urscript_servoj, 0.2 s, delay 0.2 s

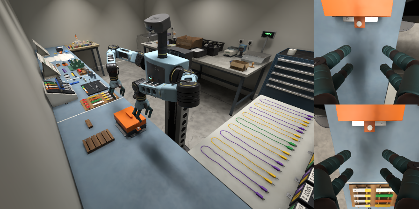R joints 116 70 -115 139 -85 82 -113, 329 -215 190, 0 1 -100, 100 0 0, 50, tips 18 -33 131, 19 33 131, -19 33 131, -19 -33 131. L joints 110 48 -109 136 -83 78 -94, 317 125 185, 0 0 -100, -100 0 0, 50, tips 19 33 131, 19 -33 131, -19 -33 131, -19 33 131. Torso joints 716. Base. Camera 667 739 768, -49 -65 -57, -79 62 -3
servoj([2.0199, 1.2186, -2.0066, 2.4295, -1.4818, 1.4398, -1.9733]) # right
rq_move(141) # right
set_thumb([0.018, -0.033, 0.131]) # right
set_index([0.019, 0.033, 0.131]) # right
set_middle([-0.019, 0.033, 0.131]) # right
set_ring([-0.019, -0.033, 0.131]) # right
servoj([1.9188, 0.8328, -1.8951, 2.3813, -1.4533, 1.3600, -1.6443]) # left
rq_move(141) # left
set_thumb([0.019, 0.033, 0.131]) # left
set_index([0.019, -0.033, 0.131]) # left
set_middle([-0.019, -0.033, 0.131]) # left
set_ring([-0.019, 0.033, 0.131]) # left
set_torso([0.716])
set_base([0.000, 0.000, 0.0000])

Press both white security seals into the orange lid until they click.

servoj([2.0327, 1.4538, -2.0086, 2.4523, -1.5199, 1.5408, -2.1580]) # right
rq_move(140) # right
servoj([1.9443, 1.0655, -1.9190, 2.4416, -1.4653, 1.4291, -1.8047]) # left
set_base([0.000, 0.000, 0.0004])
